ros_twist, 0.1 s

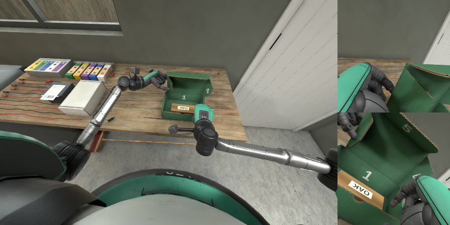R 397 -74 81, 42 -2 -91, 90 -5 42, 17, tips 15 25 124, 16 69 126, 6 43 74, -10 41 66, -22 38 59. L 539 75 126, -1 -86 -51, -98 11 -17, 20, tips 15 -22 125, 15 -69 126, 6 -43 74, -10 -41 65, -21 -40 59. Base. Head 8 53. Camera 93 11 529, 56 8 -82, 14 -99 -1

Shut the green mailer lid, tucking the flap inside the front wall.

right_twist: {linear: {x: 0.025, y: -0.089, z: 0.116}, angular: {x: 0.49, y: -0.25, z: 0.35}}
right_gripper: {position: 0.017}
right_thumb: {thumb_x: 0.000, thumb_y: 0.000, thumb_z: 0.000}
right_index: {index_x: 0.000, index_y: 0.000, index_z: 0.000}
right_middle: {middle_x: 0.000, middle_y: 0.000, middle_z: 0.000}
right_ring: {ring_x: 0.000, ring_y: 0.000, ring_z: 0.000}
right_little: {little_x: 0.000, little_y: 0.000, little_z: 0.000}
left_twist: {linear: {x: 0.000, y: 0.000, z: 0.000}, angular: {x: 0.00, y: 0.00, z: 0.00}}
left_gripper: {position: 0.016}
left_thumb: {thumb_x: 0.000, thumb_y: 0.000, thumb_z: 0.000}
left_index: {index_x: 0.000, index_y: 0.000, index_z: 0.000}
left_middle: {middle_x: 0.000, middle_y: 0.000, middle_z: 0.000}
left_ring: {ring_x: 0.000, ring_y: 0.000, ring_z: 0.000}
left_little: {little_x: 0.003, little_y: 0.010, little_z: 0.015}
cmd_vel: {linear: {x: 0.000, y: 0.000}, angular: {z: 0.00}}
head: {pan: 0.00, tilt: 0.00}
